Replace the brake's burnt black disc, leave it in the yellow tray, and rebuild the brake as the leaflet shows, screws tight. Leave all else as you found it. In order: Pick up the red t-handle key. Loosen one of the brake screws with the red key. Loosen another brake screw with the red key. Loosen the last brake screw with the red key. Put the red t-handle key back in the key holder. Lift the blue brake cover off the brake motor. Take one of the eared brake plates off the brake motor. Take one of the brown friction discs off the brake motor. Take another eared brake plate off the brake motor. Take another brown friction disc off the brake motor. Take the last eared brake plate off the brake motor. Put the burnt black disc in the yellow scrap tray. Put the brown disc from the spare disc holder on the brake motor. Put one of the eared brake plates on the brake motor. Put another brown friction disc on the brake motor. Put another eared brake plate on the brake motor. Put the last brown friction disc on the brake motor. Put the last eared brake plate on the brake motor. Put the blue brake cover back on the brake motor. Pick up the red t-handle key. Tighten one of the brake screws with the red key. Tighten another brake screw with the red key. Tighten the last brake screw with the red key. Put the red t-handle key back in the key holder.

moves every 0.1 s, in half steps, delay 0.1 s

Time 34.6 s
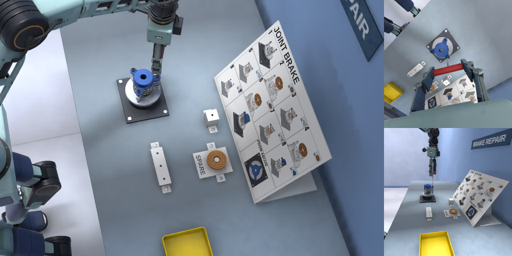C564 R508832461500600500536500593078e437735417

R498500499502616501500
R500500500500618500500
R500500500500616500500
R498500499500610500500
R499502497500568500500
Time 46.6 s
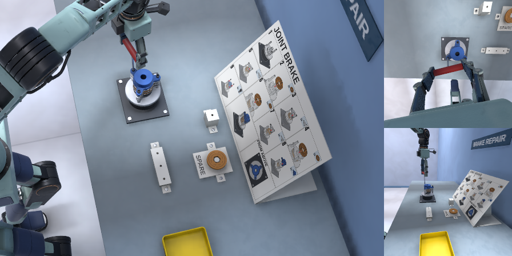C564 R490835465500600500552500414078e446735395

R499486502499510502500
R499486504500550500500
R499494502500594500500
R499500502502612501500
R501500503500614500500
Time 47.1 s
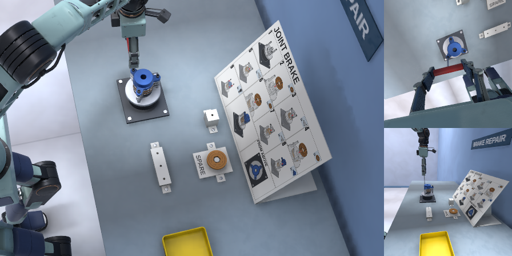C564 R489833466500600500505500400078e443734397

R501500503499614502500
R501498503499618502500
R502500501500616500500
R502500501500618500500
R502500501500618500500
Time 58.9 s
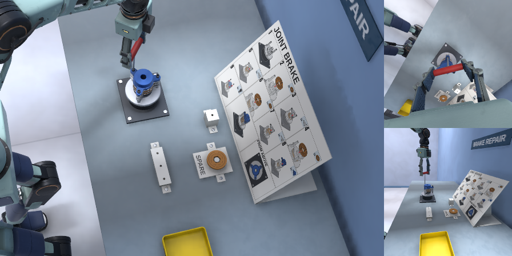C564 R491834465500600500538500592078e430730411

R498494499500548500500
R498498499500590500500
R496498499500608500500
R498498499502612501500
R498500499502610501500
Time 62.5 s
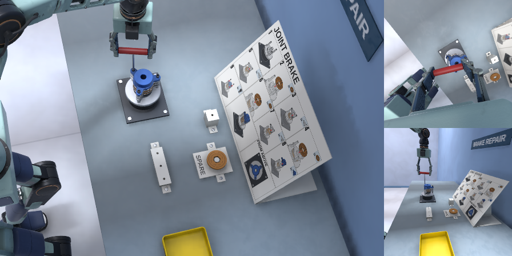C564 R490834465500600500600500498078e428730414

R502502501500436500500
R502500501500414500500
R501498503500402500500
R501498503500398500500
R501498503500400500500
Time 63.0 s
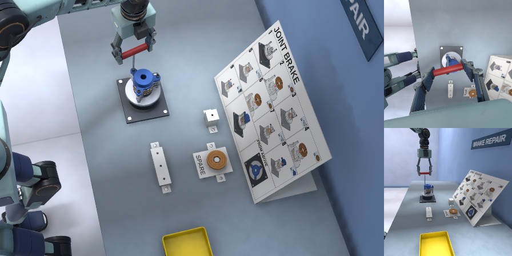C564 R491835465500600500581500558078e430731412

R501500503500408500500
R501500503500440500500
hold
hold
hold
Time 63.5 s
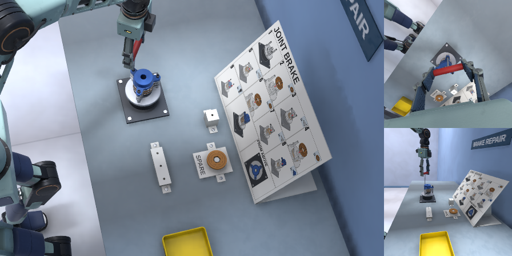C564 R491834465500600499530501595078e432731411

R499502502503454499500
R499504502503406499500
R501504504500390500500
R500504506500390500500
R499504504500390500500
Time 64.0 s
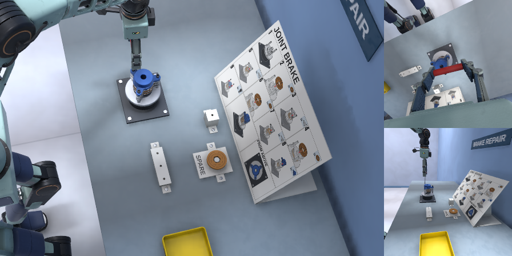C564 R491834466500600500466500594078e434731409

R497504503503390499500
R497504503500390500500
R495504502500392500500
R496504501500390500500
R496504501502390501500
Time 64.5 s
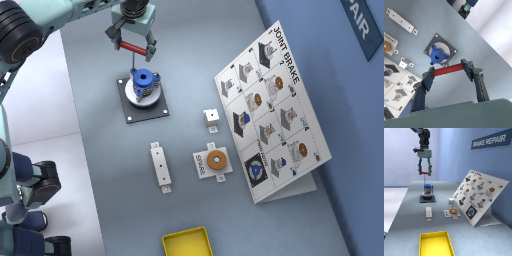C564 R491834467500600500404500527078e436732406

R496504501500388500500e520506480
R496504499500390500500
R497504497500390500500
R499504497500392500500
R499504497500390500500
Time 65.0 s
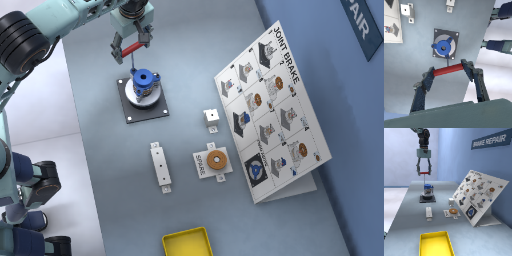C564 R490834466500600500428500430078e440733401

R499504497500390500500
R499504497501392498500
R501504498501390498500
R501504498502390501500
R503504499502398501500
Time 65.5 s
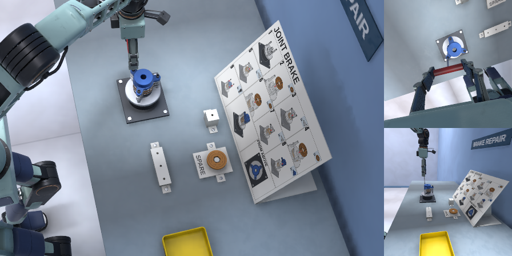C564 R489834465500600499525499403078e445735396

R500504500502436501500
R499504502502478501500
hold
R499504502502500501500
hold
R499502502
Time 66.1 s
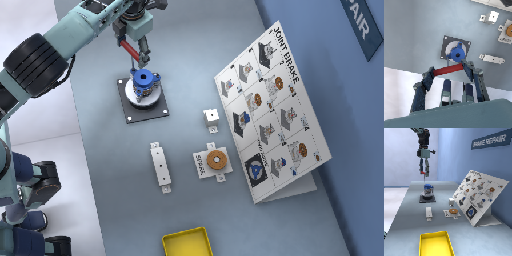C564 R490834465500600500568500426078e449737393

R499496502
R499488502502510501500
R499488504502550501500
R497496503500594500500
R498500506499614502500
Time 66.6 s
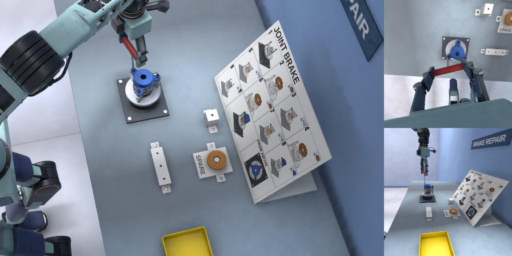C564 R489833465500600501546501411078e447736393

R498498506499616502500
R501498504500614500500
R501500503500616500500
R501500503500616500500
R503500503499618502500
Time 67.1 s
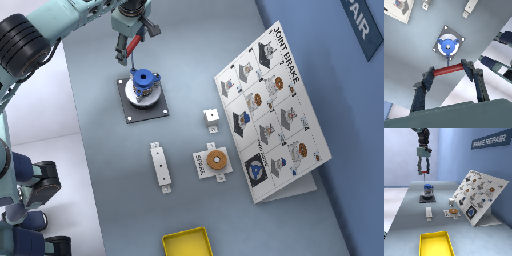C564 R489833466500600500442500419078e440733400

R505500504499618502500
R506500502500618500500
R504500499500618500500
R504498499502616501500
R504500499502616501500
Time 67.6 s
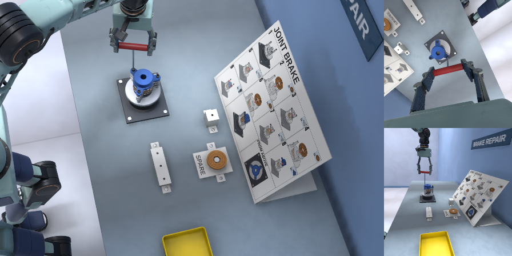C564 R491833467500600500404500528078e436732406

R503500497500618500500
R503500497499616502500
R503498497501618503500
R502500494500618500500
R500500494500618500500
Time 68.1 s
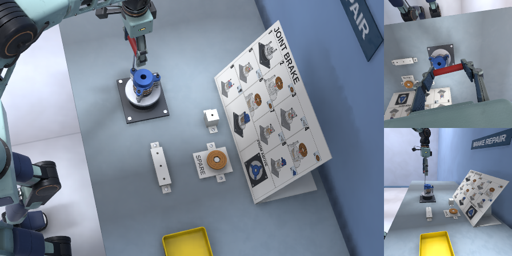C564 R492833466500600500472500596078e433731409

R499500496500616500500
R499500496500614500500e492498504
R498500495502618501500
R498498495502618501500
R497498497500616500500
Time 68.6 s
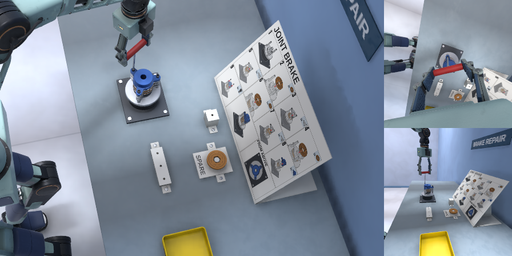C564 R491833465500600500581500559078e429730411

R496500499499608502500
R496500499500568500500
hold
hold
R499500502500500500500
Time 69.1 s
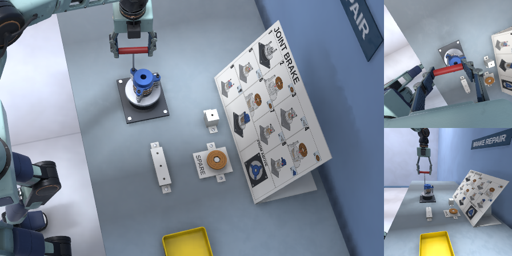C564 R490833464500600500599500510078e428730413

hold
R500500500
hold
R500502500
R498506499
R498510499
R500512500
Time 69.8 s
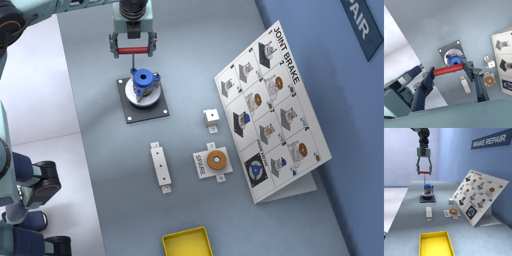C564 R490833464500600500600500510078e428730413

R500510500
hold
hold
R502504501499454502500
R504504501499408502500
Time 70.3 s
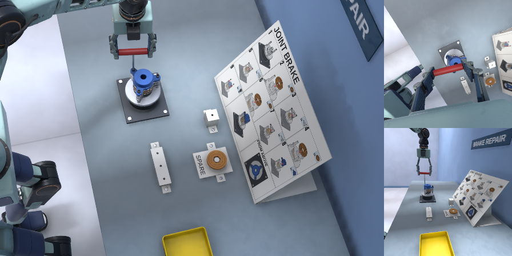C564 R490834465500600500597500523078e429730413

R503502503500390500500
R501502503500388500500
R501502504500390500500
R501502504500390500500
R501502504500392500500
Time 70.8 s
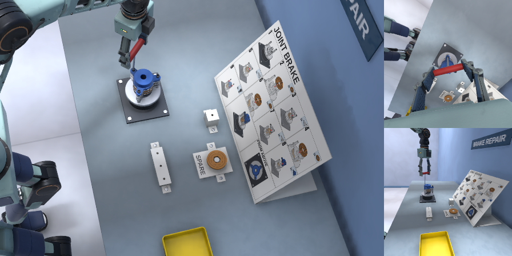C564 R491834465500600500538500592078e431731411

R501502504500392500500
R498502506500392500500
R498502506500390500500
R496502505500390500500
R496502505500388500500
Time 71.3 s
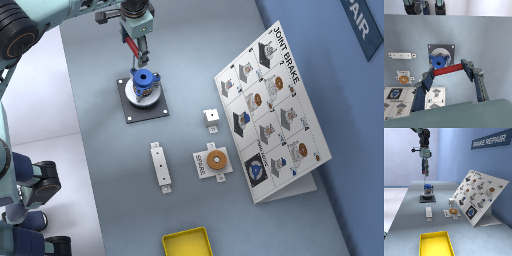C564 R491834466501600499432501573078e435732408

R496502505501390503500
R495502502501392503500
R493502502502388501500
R493502502500390500500e518504479
R494502500499390502500
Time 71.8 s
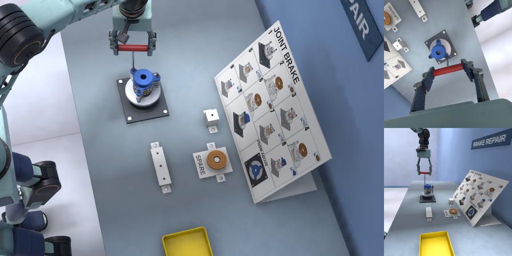C564 R490834467501600500401501487078e437732405

R496502499499392502500
R495502496499392502500
R497502497500390500500
R497502497500392500500
R499502496500390500500
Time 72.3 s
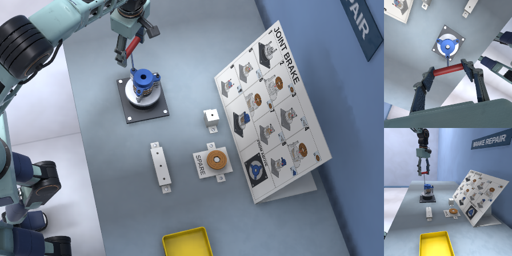C564 R489834466501600500461500408078e441733400

R499502496500390500500
R501502496502390501500
R501502496502390501500
R503502499500398500500
R502502501500438500500
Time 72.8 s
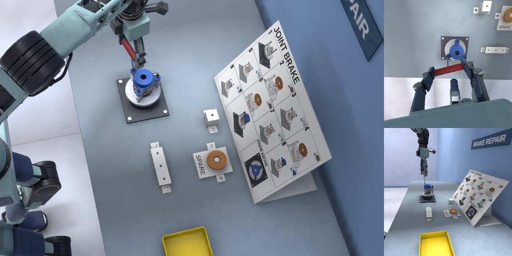C564 R489834465501600499566499425078e448737393

hold
R499502502
hold
R499500502
R499494502501500503500
R499488502501508503500
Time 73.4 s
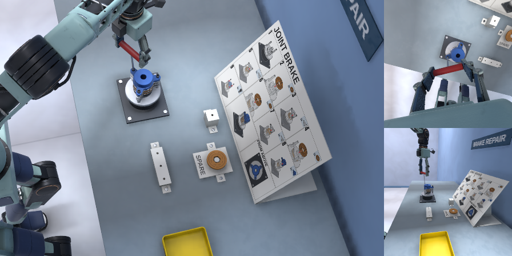C564 R489834465501600499573499432078e449737392

R496488505504550501500
R497496503502596501500
R498498506500616500500
R500498506499614502500
R500498506499616502500
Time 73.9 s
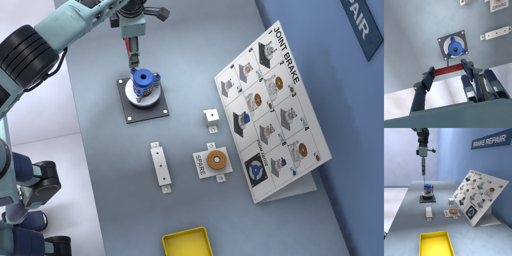C564 R489833466500600500512500401078e444734395

R502500507500616500500
R502500505500616500500
R505500504500616500500
R505500504500616500500
R505500504499618502500
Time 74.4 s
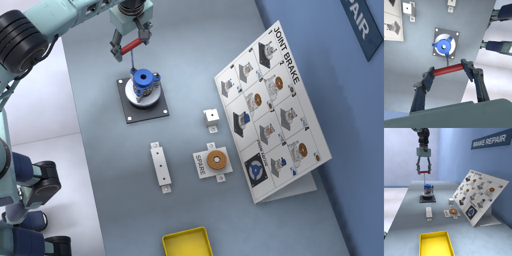C564 R489833467500600500416500445078e439732402

R506498502499618502500
R506500500502618501500
R507500498500614500500
R506500496500618500500
R506500496500620500500
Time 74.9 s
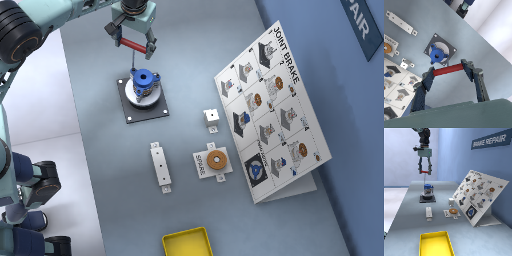C564 R491832467500600500414500551078e436732407

R504500495502618501500
R502498494502616501500e492498504
R500500494500616500500
R501500492499616502500
R498500493502616501500
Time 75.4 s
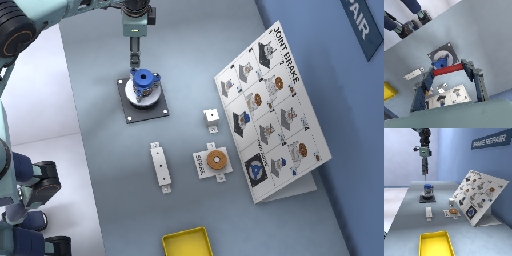C564 R492832466500600500519500598078e432731410

R498500495502618501500
R496498494500618500500
R495500496499618502500
R495500496500608500500
R497500497500566500500
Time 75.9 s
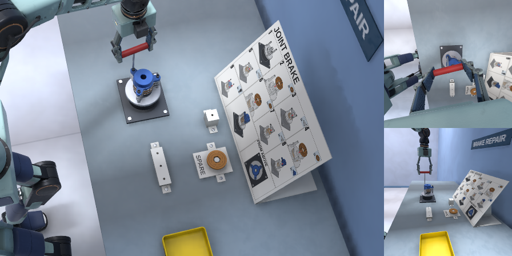C564 R491832464500600500593500537078e429730412

R498498499500522500500
hold
hold
R500504500500500500500
R502508501
R502510501
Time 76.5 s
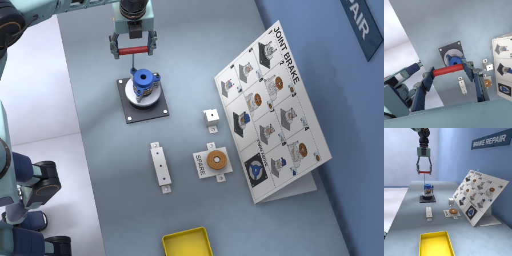C564 R490833464500600500598500518078e428730412

R501512498
hold
R500504500
hold
hold
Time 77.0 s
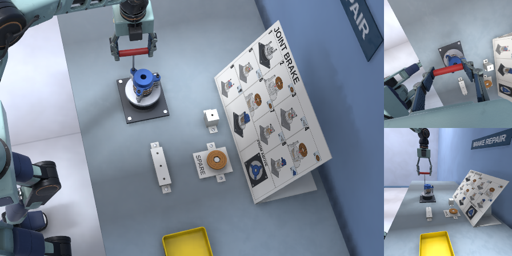C564 R491834464500600500598500518078e428730413

R502504501500452500500
R503504503500402500500
R505504504500384500500
R504504506500384500500
R502504507500384500500
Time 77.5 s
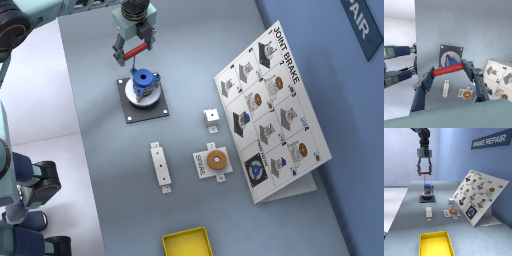C564 R492834465500600500564500577078e431731411

R500504506500382500500
R499504508500382500500
R497504508500382500500
R495504507500380500500
R496502505500382500500
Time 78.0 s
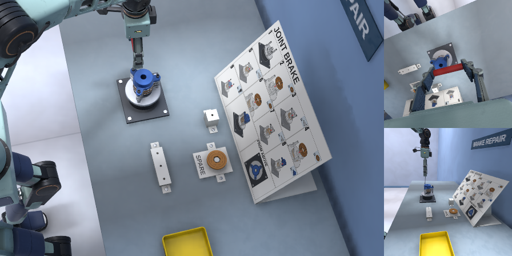C564 R492834466500600499471501596078e434732409

R494502504500382500500
R494502504500384500500e519504481
R492502504500382500500
R493502502499384502500
R494502500500382500500
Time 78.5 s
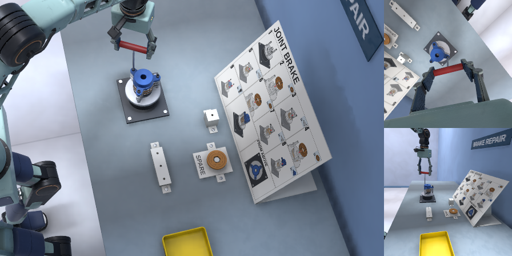C564 R490834467501600499401501516078e438732405

R492502497502382501500
R495502496502384501500
R495502496500384500500
R495502496498384499500
R498502495500382500500
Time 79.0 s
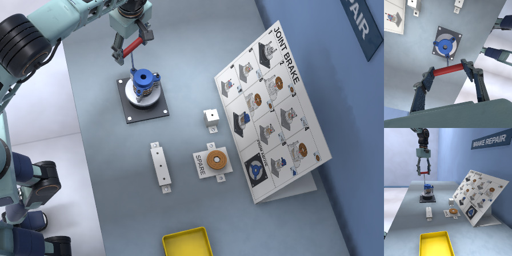C564 R489834466500600500441500419078e441733400

R499502496500382500500
R499502496500384500500
R501502496500384500500
R501502496500390500500e534522470
R501502498502432501500
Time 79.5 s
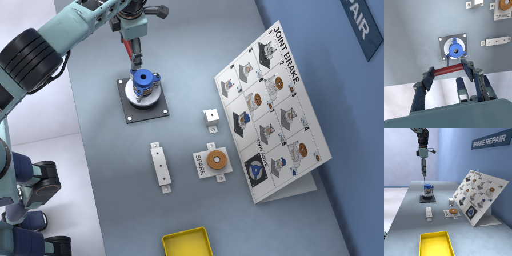C564 R489834465501600499556499417078e449737392

R500502500501476503500
hold
hold
R497494501502502501500
R497488501502510501500
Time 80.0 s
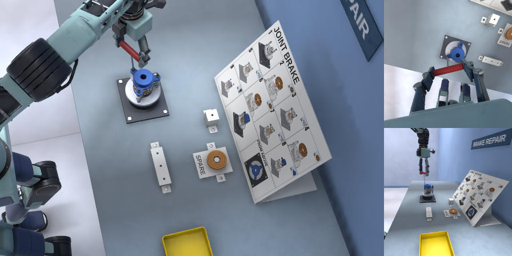C564 R489834464501600499571499430078e450738391

R497488503501550503500
R499496504499594502500
R499500508500614500500
R499498508500618500500
R500498506500616500500
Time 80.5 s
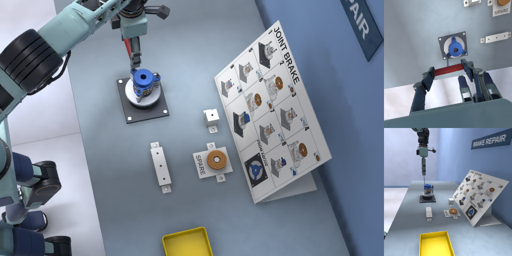C564 R489833466500600500508500400078e444734396

R502500507500616500500
R502500507500616500500
R504498506500616500500
R505498504502618501500
R508500503501618503500
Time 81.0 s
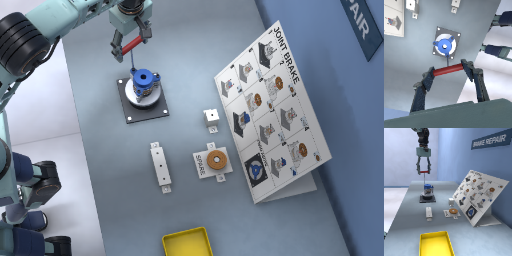C564 R489832467500600500421500438078e439733401

R508500501499616502500
R506500500500616500500
R505500498500616500500
R506500496500616500500
R508500496502618501500
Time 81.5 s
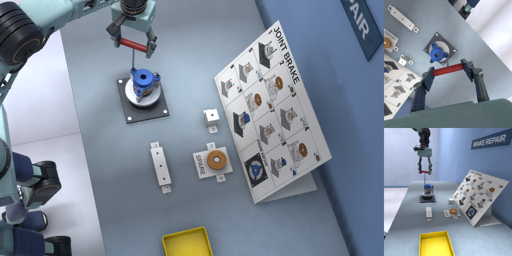C564 R491832467500600500410500543078e436732406

R505500493502618501500
R503500492500616500500
R503500492499616502500
R500500494499616502500
R498498493502616501500
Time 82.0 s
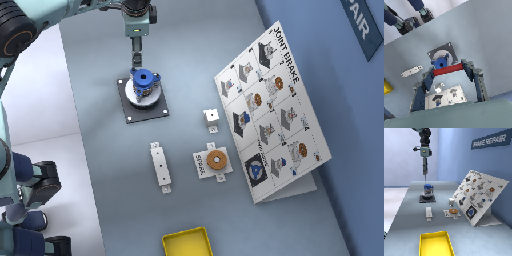C564 R492832466500600500501500600078e433731410

R496498492500616500500
R496500494500618500500
R495500496500616500500
R492500497500610500500e491496501
R494500498500566500500
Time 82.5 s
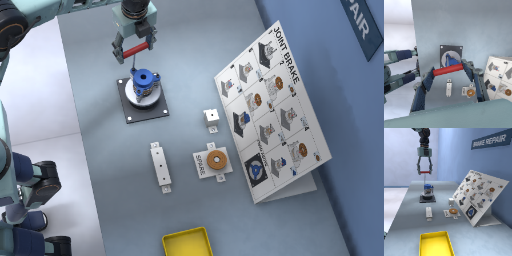C564 R491832464500600500594500534078e428730412

R501500498500524500500
hold
R500500500
hold
R499502502
R499504502
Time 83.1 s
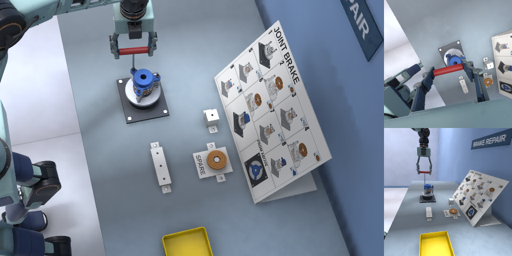C564 R491832464500600500599500515078e428730412

R500510500
R500512500
R500508500
hold
hold
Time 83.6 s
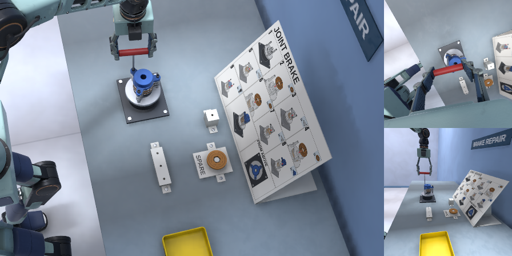C564 R491834464500600500599500515078e429730412

R502504501500454500500
R503504503500408500500
R505504504500394500500
R504504506500392500500
R504504508500388500500
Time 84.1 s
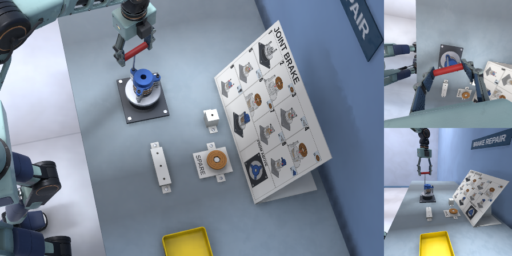C564 R492834465500600500563500578078e431731411

R502504507500390500500
R499504508500388500500
R499504508500388500500
R497504508500390500500
R495504507501392503500
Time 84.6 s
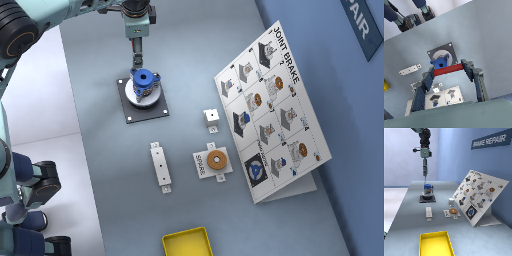C564 R492834466501600499474501597078e434731409

R495504507501390503500
R494504506500390500500
R492504506500388500500
R492502504502388501500
R491502501501390503500
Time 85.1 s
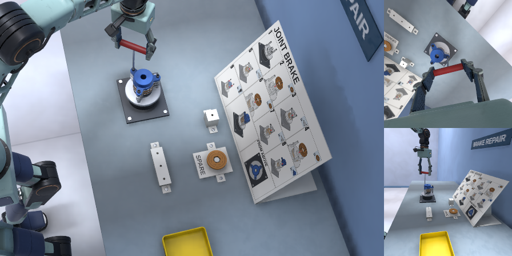C564 R491834467501600499404501527078e437732406

R492502499499390502500
R492502499500392500500
R492502497500390500500e519506475
R493502495499390502500e522508474
R496502494499392502500
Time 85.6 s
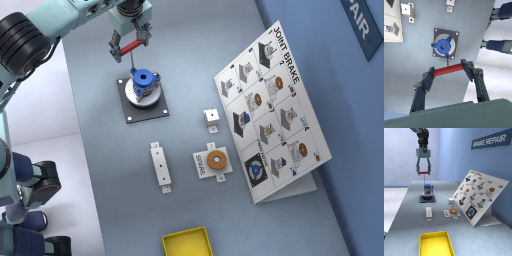C564 R489834467501600500428501430078e440733401

R498502495500392500500
R498502493500392500500
R500502494500392500500
R502502494500390500500
R504502495500394500500
